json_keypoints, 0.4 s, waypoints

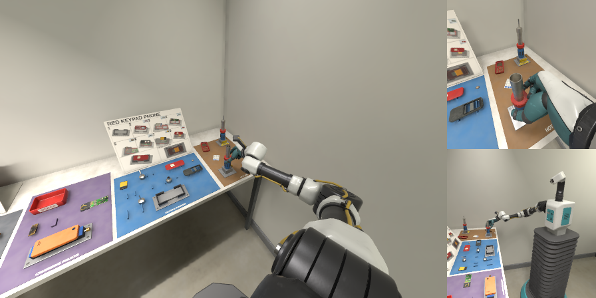R 510 -535 108, 52 36 -77, 57 -82 0, 32, tips 15 14 124, 15 79 126, 7 44 74, -10 40 66, -21 39 60. Base. Head -43 35. Camera 73 -67 638, 57 -56 -59, -69 -73 2
{"arm": {"points": [447.4, -578.3, 200.3, 495.3, -513.3, 107.8, 524.8, -556.2, 107.6], "thumb": [15.0, 14.3, 124.4], "index": [14.8, 78.9, 125.7], "middle": [6.6, 43.7, 74.3], "ring": [-9.9, 40.0, 65.7], "little": [-21.0, 39.3, 59.6]}, "base": [0.0, 0.0, 0.000], "head": [-0.758, 0.605]}

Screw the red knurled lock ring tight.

{"arm": {"points": [477.9, -608.4, 201.6, 489.3, -528.2, 109.2, 536.0, -552.3, 109.0], "thumb": [15.0, 14.4, 124.4], "index": [15.0, 79.3, 125.7], "middle": [6.7, 43.7, 74.4], "ring": [-9.9, 40.0, 65.8], "little": [-21.5, 39.3, 59.0]}, "base": [0.1, -0.1, 0.000]}
